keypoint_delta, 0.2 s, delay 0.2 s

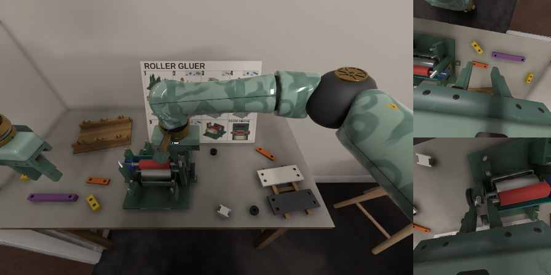R -72 415 280, 0 100 1, -100 0 0, 21. L -361 343 191, 0 100 0, -100 0 7, 38. Base. Head 0 49. Camera 536, 0 75 66, 100 0 0

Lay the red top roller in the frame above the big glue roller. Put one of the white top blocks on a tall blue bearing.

R500500500510501499490501499 L500500500 B500500500
